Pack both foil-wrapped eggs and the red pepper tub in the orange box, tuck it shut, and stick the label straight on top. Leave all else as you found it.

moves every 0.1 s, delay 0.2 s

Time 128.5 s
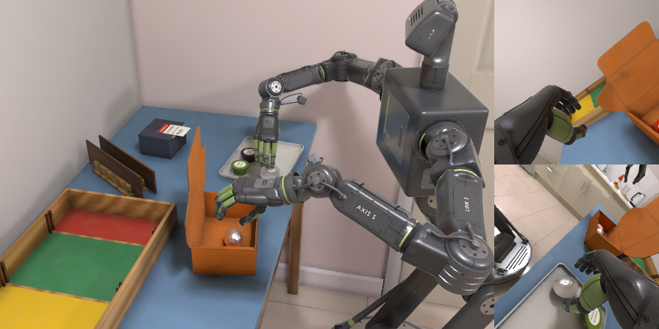C532 R521732636500600500488500401068t515505624i521588625m504588626r487589622l472590609e585679698 L495682490454588510586547481033t515477624i521429625m504429625r488429622l473427609e599671438

hold
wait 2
R501499499
hold
hold
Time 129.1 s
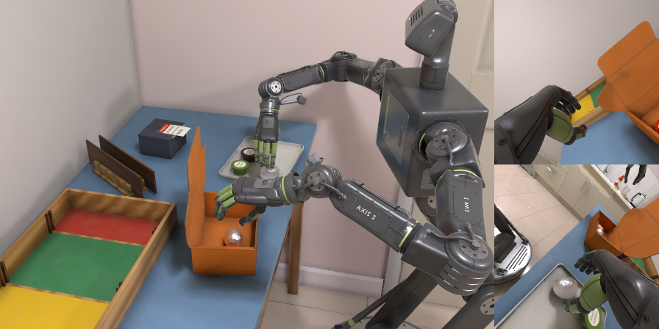C532 R521732636500600500488500401068t515505624i521588625m504588626r487589622l472590609e585679698 L495682490454588510586547481033t515477624i521429625m504429625r488429622l473427609e599671438

hold
R501514501t500504500i500498500m500499499r500497500l500498501
R502528502t501509500i500496500m500498499
R502528502t500503500i500499500m500499500r500498500e499506498
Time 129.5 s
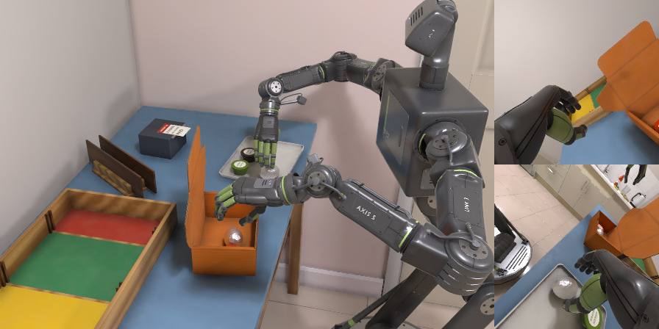C532 R521736636500600500488500401065t515507624i521587625m504587625r487588622l472590609e585680698 L495682490454588510586547481033t515477624i521429625m504429625r488429622l473427609e599671438

R501519501t500499500i500499500m500499500
R501509500i500501500
hold
hold
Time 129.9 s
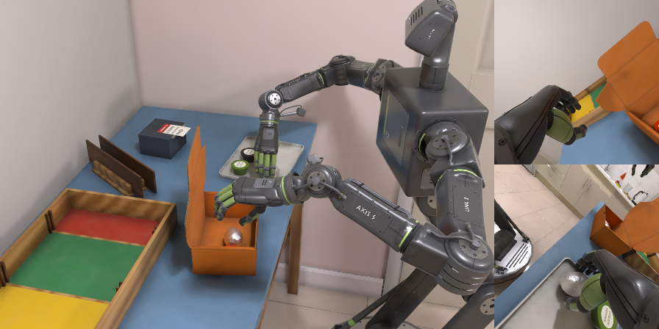C532 R521743637500600500488500401063t515508624i521586625m504586625r487587622l472588609e585682697 L495683490454588510586547481033t515477624i521429625m504429625r488429622l473427609e599671438

hold
Rt500505500i500495500m500495500r500495500l500497500
hold
Rt500505500i500495500m500495500r500495500l500497499
Rt500504500i500495500m500495500r500495500l500497499
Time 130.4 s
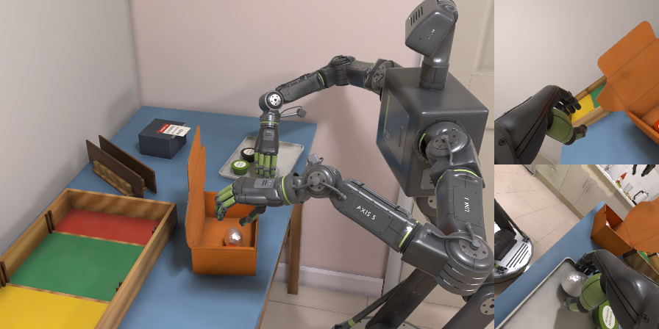C532 R522743637500600500488500401056t515511624i521583625m504583625r487583622l473585610e585682697 L495683490454588510586547481033t515477624i521429625m504429625r488429622l473427609e599671438

Rt500504500i500495500m500495500r500495500l500496500
Rt500504500i500495500m500495500r500495500l500494500
Rt500499500i500495500m500501500r500495500l500494500
Ri500495500r500495500l500495500
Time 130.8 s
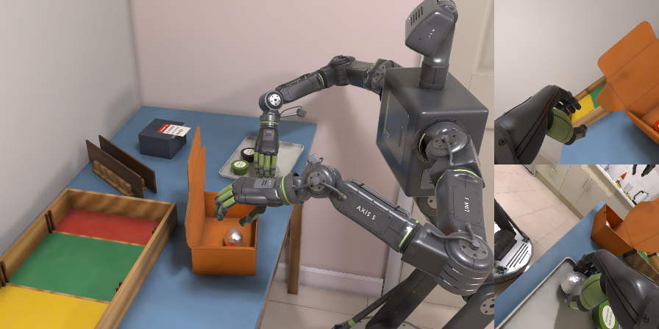C532 R521743637500600500488500401049t515514625i521577625m504579625r487577622l473580609e585682697 L495683490454588510586547481033t515477624i521429625m504429625r488429622l473427609e599671438

Ri500495500r500495500l500495500
Ri500498500r500499500l500495500
Rt500506500m500498500r500499500l500498500
Rt500512499i500498499m500497499
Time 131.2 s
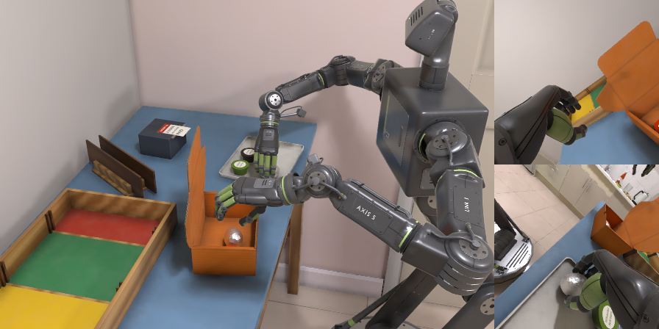C532 R521743637500600500488500401050t515512625i521572626m504580625r487573622l472573609e585682697 L495683490454588510586547481033t515477624i521429625m504429625r488429622l473427609e599671438

Ri500497499
Rt500510499i500494499m500497500r500498499l500499500
Rr500497499
hold
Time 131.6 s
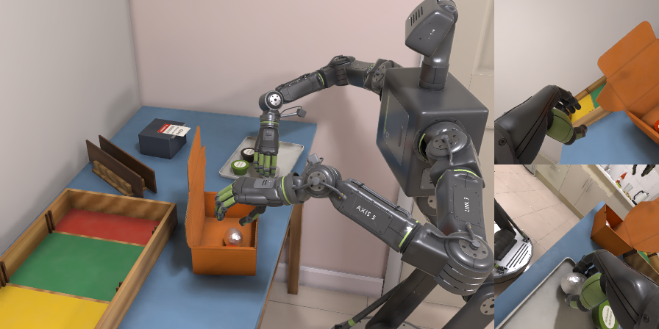C532 R521743637500600500488500401045t516515624i521573625m504577625r487573622l472572609e585682697 L495683490454588510586547481033t515477624i521429625m504429625r488429622l473427609e599671438

Rr501498500
R501487500
R501466500
R500452498
R498448493
R496456486500503500500
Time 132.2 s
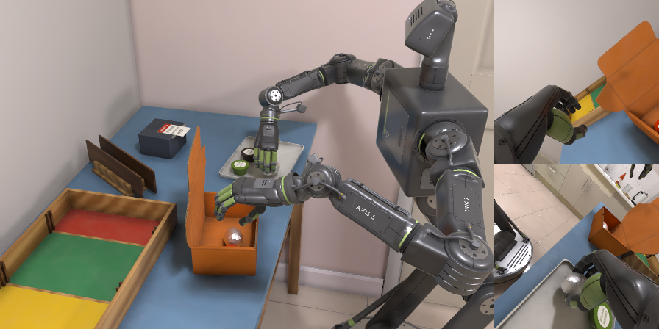C532 R521734637500600500488500401045t516515624i521572625m504577625r488573622l472572609e585678698 L495683490454588510586547481033t515477624i521429625m504429625r488429622l473427609e599671438

R493470479500510500500
R490482472500515500500
R488491467499517500500
R487495464499518500500
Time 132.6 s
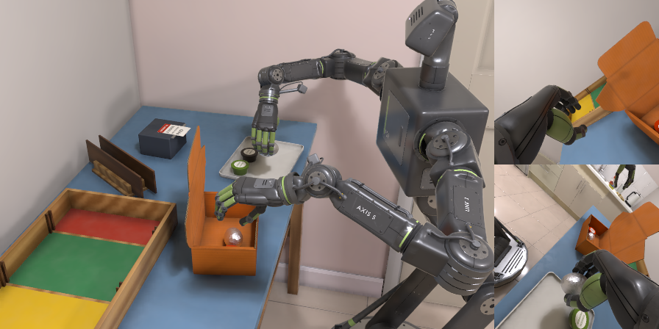C532 R519718630500600500478500402045t516515624i521572625m504577625r488573622l472572609e580678696 L495683490454588510586547481033t515477624i521429625m504429625r488429622l473427609e599671438

R487498462500518500500
R487499460500518500500
R486498460500518500500
R486498460500518501500
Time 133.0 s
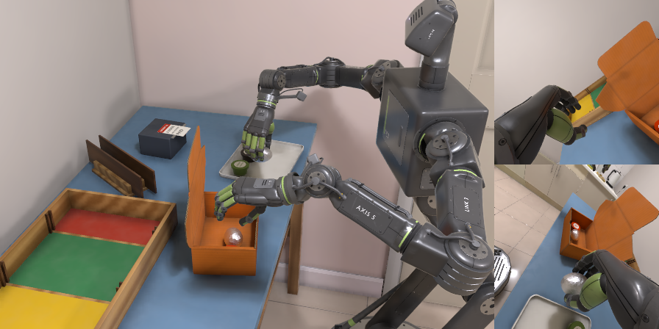C532 R512717613500600500453500412045t516515624i521572625m504577625r488573622l472572609e569685689 L495683490454588510586547481033t515477624i521429625m504429625r488429622l473427609e599671438

R486498461500519501500
R486498461499519500500
R486498461499518500500
R486498462500518501500
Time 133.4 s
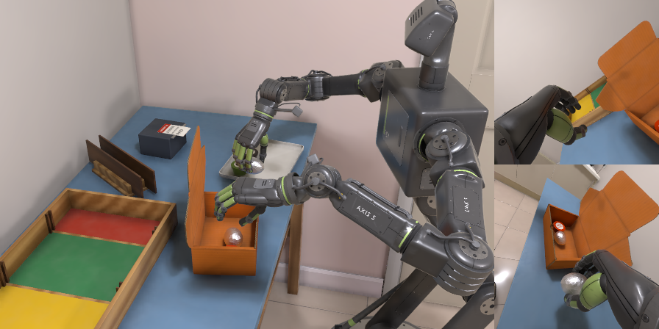C532 R505716596500600500430501428045t516515624i521572625m504577625r488573622l472572609e555692675 L495683490454588510586547481033t515477624i521429625m504429625r488429622l473427609e599670438

R487498461500518501500e473504457
R487500462500518500500e476502456
R487502465500518500500
R489512472500515501500
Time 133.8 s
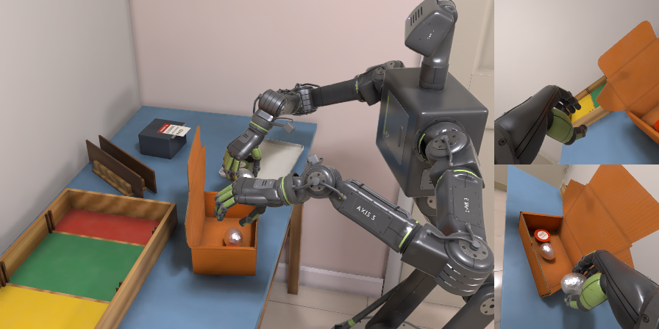C532 R498716578500600500414500450045t516515624i521572625m504577625r488573622l472572609e543694656 L495683490454588510586547481033t515477624i521429625m504429625r488429622l473427609e599670438

R492527480500509501500
R494540490499504500500
R496547497
R498544501
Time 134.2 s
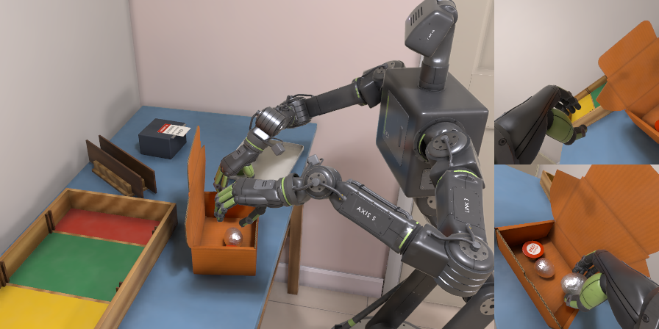C532 R493725567500600501406500466045t516515625i521572625m504577625r488573622l472572609e542699645 L495683490454588511586547481033t515477624i521429625m504429625r488429622l473427609e599670438

R499533502
R500519502t498509499
R501507501
Re498498500
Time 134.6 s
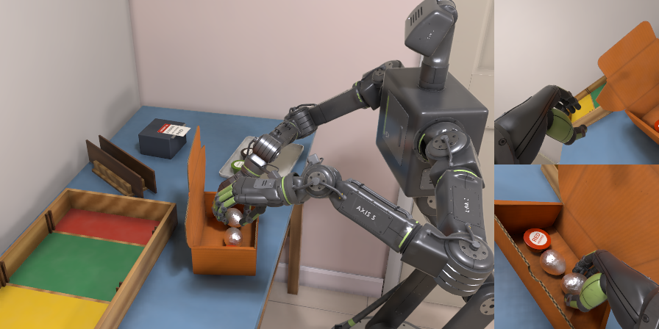C532 R492742567501600500406500467045t516515624i521572625m504577625r488573622l472572609e546706645 L495683490454588510586547481033t515477624i521429625m504429625r488429622l473427609e599670438

hold
hold
R501497501t500505500i500498500m500499500r500499500 L497493514500499501500
R501496501t501500500i500500501m500499500r500499500 L493489527500497502500
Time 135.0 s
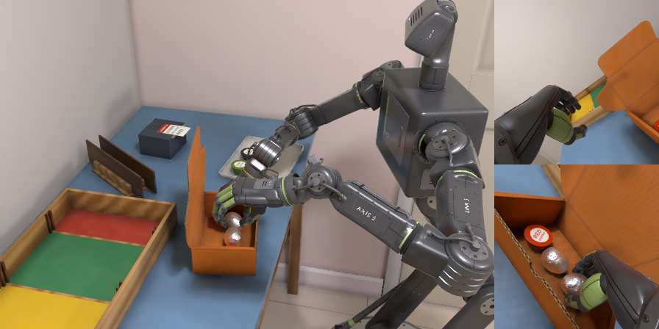C532 R492743566500600500406500467045t515515624i521572625m504577625r488573622l472572609e546705645 L495683490454588510586547481033t515477624i521429625m504429625r488429622l473427609e599671438

R500495501t500498500i500502500m500502500r500502500l500502500 L491487533500496502500
R500491502t500496500i500504500m500505500r500505500l500505500 L491487532500497502500e467506513
R502473501t499491500i500514500m500511500r500513500l500515500 L492487532500497502500e468505514
R504455501t500488500i500518500m500513500r500516500l500520498 L493487531500497503500e467505518
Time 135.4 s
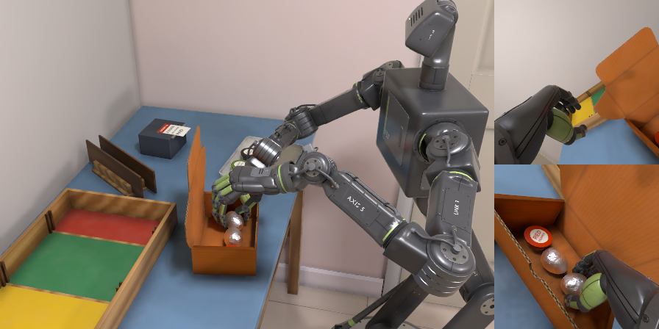C532 R492742567500600500406500467048t515513625i521574626m504578625r488575622l472573609e545705645 L492679501452587509586549485033t515477624i521429625m504429625r488429622l473427609e586674443

R506450504500498500500r500514499 L493487531500497503500e468503518
R509458510501495500500r500507499 L492487531500496502500
R513474517501489499500t500499500 L492487532500496502500
R516489523501484498500 L492487533500497503500
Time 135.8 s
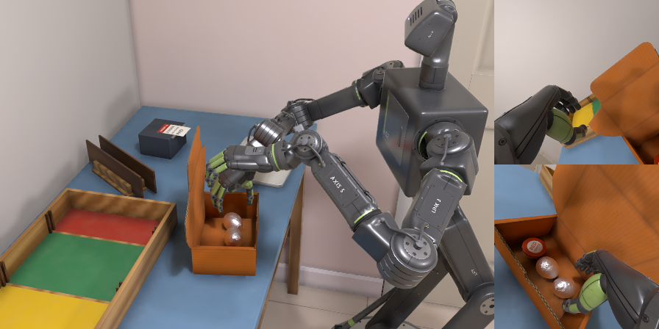C532 R494724568500600500406500465075t515501625i521592626m504592626r488592622l472593607e541697647 L488673513448585507585552489033t515477624i521429625m504429625r488429622l473427609e572675451

R518499527502482497500 L491488532500497503500
R519500528502482497500 L491488531500497502500
R519500527502482498500 L490489530500497502500
R519500526502482498500 L488491529500497502500
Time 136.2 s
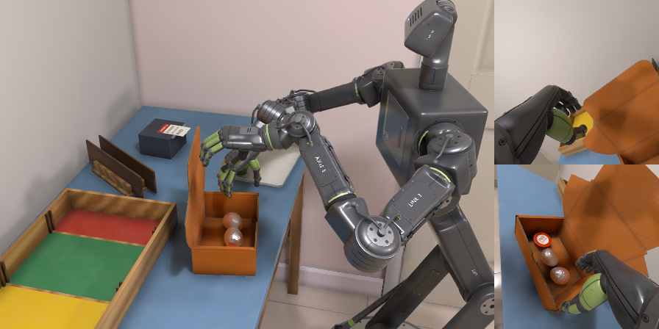C532 R501720578503600503417504444076t515501625i521592626m504592625r488593621l472594607e546695660 L483668527445583504583555494033t515477624i521429625m504429625r488429622l473427609e559675463

R517503523501483497500 L485495528500498502500
R514506519501486498500 L482498526500499501500
R508510511501492499500 L479502524e485495524
R503513504 L480503521e488498522
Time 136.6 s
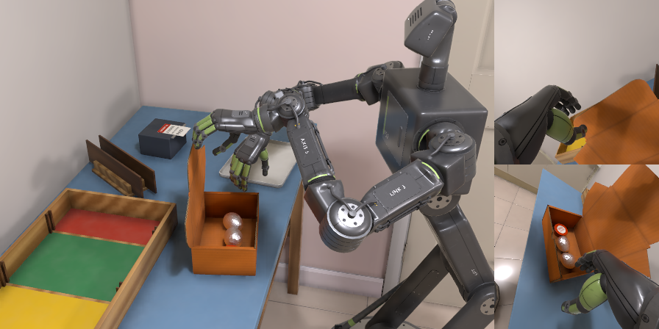C532 R508721589505600506435508424076t515501625i521592626m504592625r488593621l472594607e552693671 L477665540443582502582557497033t515477624i521429625m504429625r488429622l473427609e549674475

R501509500 L488502512e493500514
R501503499 L497501503
hold
hold
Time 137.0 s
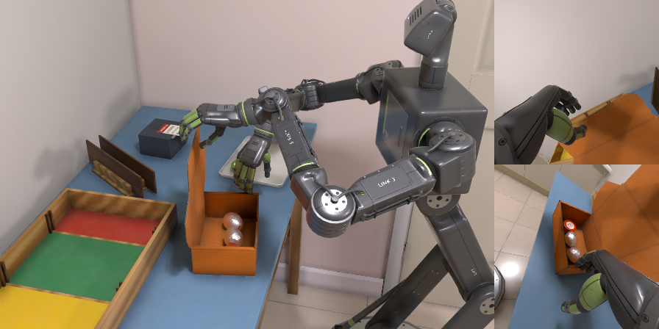C532 R509725591505600507439508421076t515501625i521592626m504592625r488593621l472594607e554694672 L469667548443582502582557497033t515477624i521429625m504429625r488429622l473427609e546673481

hold
Rm500501500
Ri499500499 L501499499
Rm500502500 L501498498
hold
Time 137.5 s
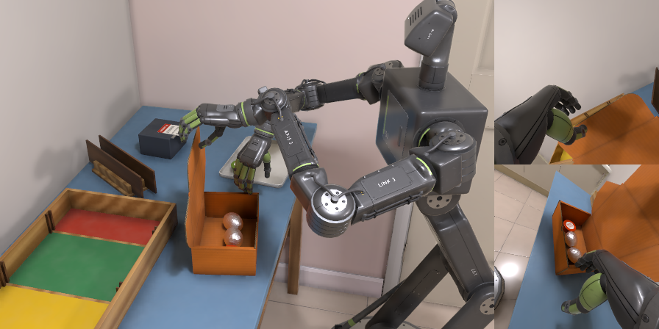C532 R509725591505600507438508422076t515501625i521592626m504592625r488593621l472594607e554694672 L470667547443582502582557497033t515477624i521429625m504429625r488429622l473427609e546673481

Rm501502500
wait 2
R501501499m501503500 L500506498t500496500i500504500m500504500r500505500l500504500
R501503499i500500501 L499512498
L500515498t500496500i500505500m500504500r500505500l500505500
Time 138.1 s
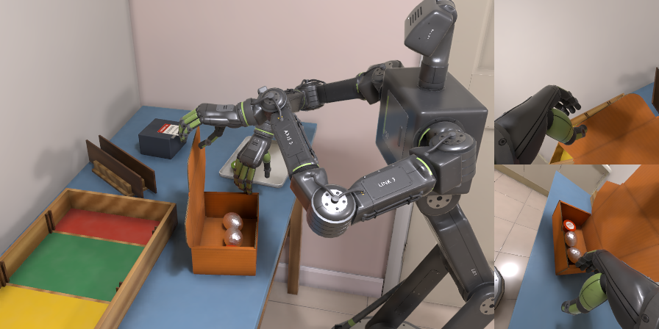C532 R509726591505600507438508422076t515501625i521593625m504592625r488593621l472594607e554694672 L469667547443582502582557497032t515477624i521429625m504429625r488429622l473427609e546673481

R502502500 L501514499t500497500i500505500m500504500r500505500l500505500
L501507499t500497500i500505500m500504500r500505500l500505500
Rm500503501 Lt500497500i500505500m500504500r500505500l500505500
Ri500499500 L501499499t499497500i500505500m500504500r500505500l500505500
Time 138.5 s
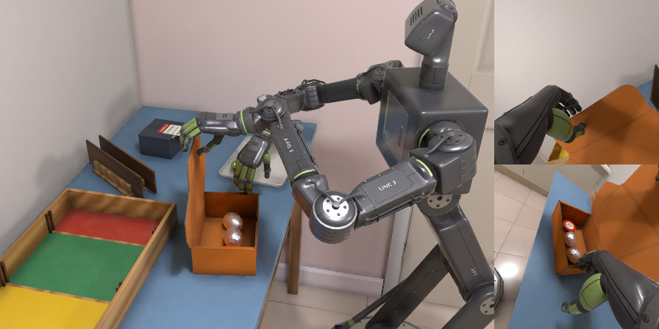C532 R509726591504600506438508422077t515501625i521593626m504592625r488593621l472594607e555694673 L469673547443582502582557497020t516471624i521437625m504436625r488437622l473434609e547677480

Rm500504501 Lt499497500i500505500m500504500r500505500l500505500
Lt500497500i500505500m500504500r500505500l500505500
L501499499500500501500t500496500i500505500m500505500r500506500l500505500
L502499499500500502500t500496500i500505500m500505500r500506500l500506500
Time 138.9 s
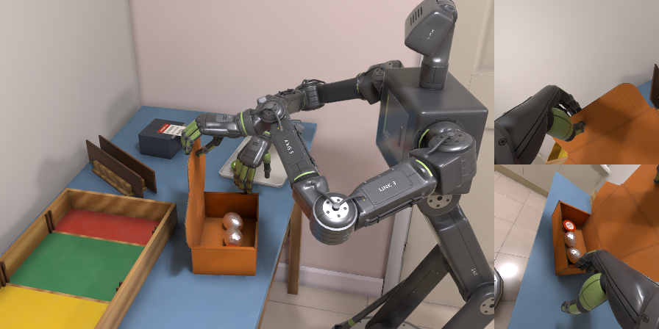C532 R509726591504600506438507422076t515501625i521593626m504592625r488593621l472594607e555694673 L469673547443582502582557497012t515468624i521442625m504440625r487442622l472440609e547677480

L505500499500500505500t500496500i500505500m500505500r500502500l500505500
L510502498500500510500t500501500m500505500r500500499
Rm499505501 L515504498501500514500t500498499i500502499m499500500r500502499
L518507498501500516500t501491497i499506497m500500499
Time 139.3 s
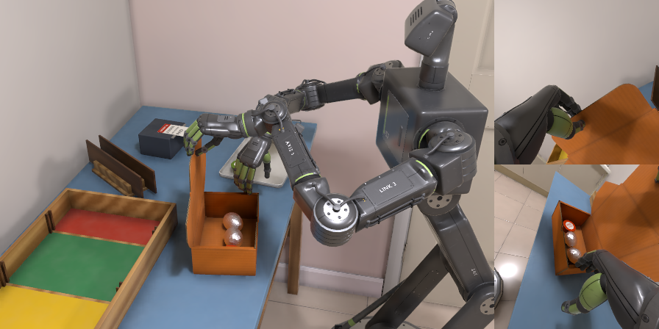C532 R509726591504600506438507422076t515501625i521593625m504592625r488593621l472594607e555694673 L470673546438578502578562496006t515466625i521446626m504446625r487446623l472446610e549680478

L520511498501500517500t501484495i499508496m500501498e515523490
Ri500498500m500505500 L521516498501499517500t502481494i499510496m501503498r501504498l501502499e517525490
L519520498501499516500t501483495r501505498l501503499
L516525498501500515500t501485495
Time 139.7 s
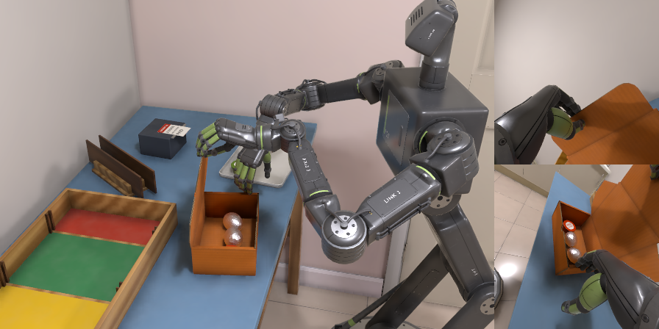C532 R510726591504600506438507422077t515501625i521593625m504592626r488593621l472594607e555694673 L478675546421561503561579497003t515464624i521447625m504446624r487446622l472445610e555689474

Rm500504500 L512529498502501513500i499510496m500504498
L508528499502501510500i499511496m500505498
L506524499501500507500
Ri500498500 L504515499501500504500
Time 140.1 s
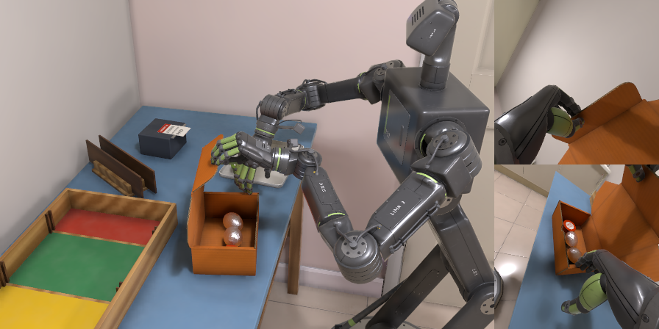C532 R510726591504600506438507422077t515501625i521593625m504592625r488593621l472594607e554694672 L484682546409542503542591497000t515461623i520448625m504447624r487447622l473448609e563700472

Ri500498500
L500503499
Lm500502500r500501500
L500502499500500499500
